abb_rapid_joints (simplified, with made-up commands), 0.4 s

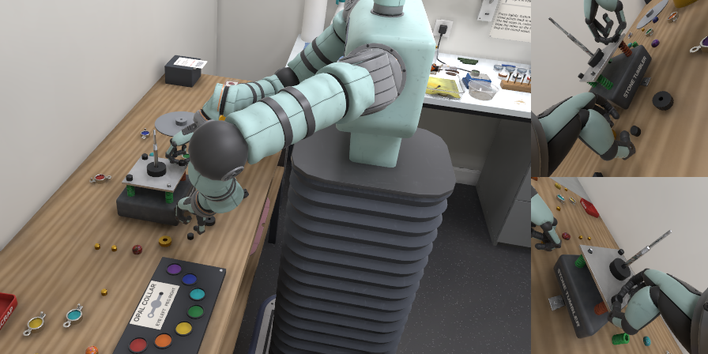R joints 38 14 -53 97 35 -86 68, 446 41 101, 6 3 -100, 91 41 6, 2, tips 15 31 90, 15 54 91, 5 37 53. L joints 67 61 -117 115 1 -46 120, 378 205 35, 6 -3 -100, -89 45 -7, 14, tips 14 -21 90, 14 -59 91, 5 -36 62. Torso joints 343. Base. Camera 99 1081 822, 10 -82 -57, -98 -17 7
T_ROB_R: MoveAbsJ [37.6,14.4,-52.7,96.9,35.3,-85.9,68.2], v10, fine, tool0;
T_ROB_R: g_MoveTo 2.0;
T_ROB_R: Set_thumb [15.1,30.9,89.7];
T_ROB_R: Set_index [15.0,53.6,91.5];
T_ROB_R: Set_middle [5.4,37.4,53.1];
T_ROB_L: MoveAbsJ [66.9,61.3,-116.6,115.3,0.9,-45.6,119.6], v10, fine, tool0;
T_ROB_L: g_MoveTo 14.4;
T_ROB_L: Set_thumb [14.0,-20.6,90.2];
T_ROB_L: Set_index [14.1,-59.0,91.0];
T_ROB_L: Set_middle [5.4,-36.3,62.1];
Set_torso [342.8];
Set_base [0.0,0.0,0.0];

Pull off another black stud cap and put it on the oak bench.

T_ROB_R: MoveAbsJ [37.8,14.3,-52.0,98.3,36.2,-87.8,68.5], v30, fine, tool0;
T_ROB_R: g_MoveTo 0.0;
T_ROB_R: Set_thumb [18.1,51.5,74.2];
T_ROB_R: Set_index [19.7,30.7,74.9];
T_ROB_R: Set_middle [5.4,37.5,52.9];
T_ROB_L: MoveAbsJ [66.8,61.3,-116.5,115.3,0.9,-45.6,119.6], v10, fine, tool0;
T_ROB_L: g_MoveTo 15.0;
T_ROB_L: Set_thumb [13.6,-20.2,90.3];
T_ROB_L: Set_index [13.8,-59.0,90.9];
T_ROB_L: Set_middle [5.4,-36.3,62.2];
Set_base [-0.1,0.0,0.0];
